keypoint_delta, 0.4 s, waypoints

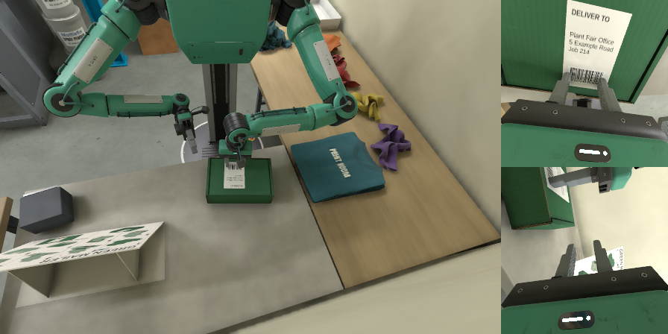R -152 737 517, 37 9 -92, 3 -100 -9, 30. L 1 777 479, 0 100 0, -100 0 -3, 46. Base. Camera 863, 7 85 51, 100 -8 0

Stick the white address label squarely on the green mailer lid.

R500501499500499500500499500 L512463494503500501494500501 B500500500
